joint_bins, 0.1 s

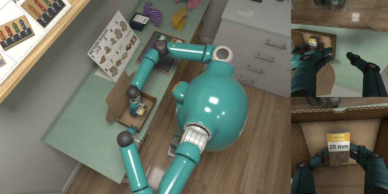R joints 98 14 -84 82 92 -80 0, 379 117 904, -1 0 -100, 4 100 -1, 51, tips 0 -35 145, 12 33 147, -12 33 146. L joints 7 93 12 133 104 -79 -44, 311 312 1018, 16 -26 -95, 1 97 -26, 35, tips 0 26 146, 12 -25 147, -12 -25 147. Torso joints 486. Base. Camera 77 483 2032, 23 -37 -90, -90 -43 -5

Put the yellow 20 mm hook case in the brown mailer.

127 128 127 128 127 129 128 73 128 128 128 128 128 128 128 128 128 128 128 128 128 128 128 128 70 128 128 128 128 128 128 128 128 128 128 128 128 128
